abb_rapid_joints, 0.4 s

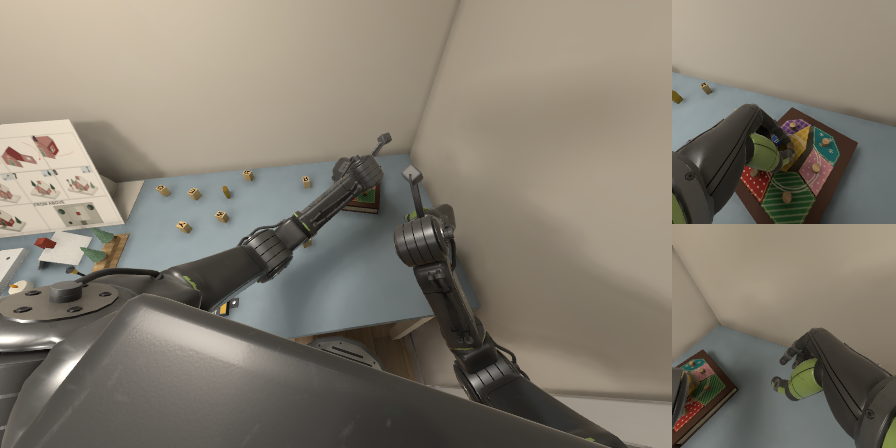R joints 20 6 -43 126 -28 -109 101, 455 -72 162, 52 33 -79, 52 -85 -1, 12, tips 15 28 124, 15 66 126, 6 44 75, -10 40 66, -21 40 59. L joints 39 2 -36 73 -18 -84 108, 640 119 61, 45 -19 -87, -39 -92 0, 1, tips 16 -35 124, 17 -56 126, 7 -45 63, -10 -43 56, -22 -42 51. Torso joints 451. Base. Camera 91 20 608, 53 16 -83, 28 -96 0
T_ROB_R: MoveAbsJ [20.4,5.8,-43.1,125.7,-27.6,-109.1,100.6], vmax, fine, tool0;
T_ROB_R: g_MoveTo 11.9;
T_ROB_R: Set_thumb [15.2,27.8,124.4];
T_ROB_R: Set_index [15.1,65.6,125.9];
T_ROB_R: Set_middle [6.2,43.8,74.5];
T_ROB_R: Set_ring [-9.7,40.0,66.1];
T_ROB_R: Set_little [-21.1,39.5,59.0];
T_ROB_L: MoveAbsJ [39.0,2.3,-35.5,72.6,-18.3,-84.2,107.6], vmax, fine, tool0;
T_ROB_L: g_MoveTo 0.6;
T_ROB_L: Set_thumb [16.0,-34.8,124.3];
T_ROB_L: Set_index [17.5,-55.9,125.9];
T_ROB_L: Set_middle [6.6,-44.8,63.2];
T_ROB_L: Set_ring [-10.2,-43.3,55.9];
T_ROB_L: Set_little [-22.1,-41.5,50.8];
Set_torso [451.3];
Set_base [0.0,0.0,0.0];

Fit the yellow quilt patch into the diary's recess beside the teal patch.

T_ROB_R: g_MoveTo 11.8;
T_ROB_R: Set_thumb [14.7,27.5,124.4];
T_ROB_R: Set_index [15.0,65.4,125.8];
T_ROB_R: Set_middle [6.1,43.9,74.7];
T_ROB_R: Set_ring [-9.8,39.9,66.1];
T_ROB_R: Set_little [-20.9,39.6,59.1];
T_ROB_L: MoveAbsJ [38.9,2.3,-35.5,72.4,-18.3,-83.9,107.7], vmax, fine, tool0;
T_ROB_L: g_MoveTo 0.0;
T_ROB_L: Set_thumb [18.0,-41.8,122.3];
T_ROB_L: Set_index [16.5,-48.9,123.9];
T_ROB_L: Set_middle [6.6,-44.8,65.2];
T_ROB_L: Set_ring [-10.2,-42.3,56.9];
T_ROB_L: Set_little [-21.1,-40.8,51.6];
Set_base [0.0,0.1,0.0];
